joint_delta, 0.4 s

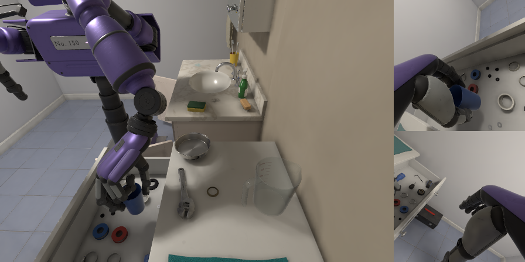R joints 113 11 -79 93 70 -97 79, 763 52 1133, 0 0 -100, 100 0 0, 168, tips 26 -19 216, 37 182 218, 7 183 219, -22 184 213, -49 181 180. L joints 132 -11 147 96 -83 -55 -141, 862 440 840, 19 15 -97, -59 81 1, 62, tips 26 -36 218, 42 -124 220, 11 -125 220, -17 -71 114, -37 -69 103. Torso joints 343. Camera 1263 706 1428, -79 -6 -60, -5 100 -4

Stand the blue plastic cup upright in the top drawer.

R500500500499501500499500 L441506503492567502440497t500498500i500501500m500501500r500500500l500500500
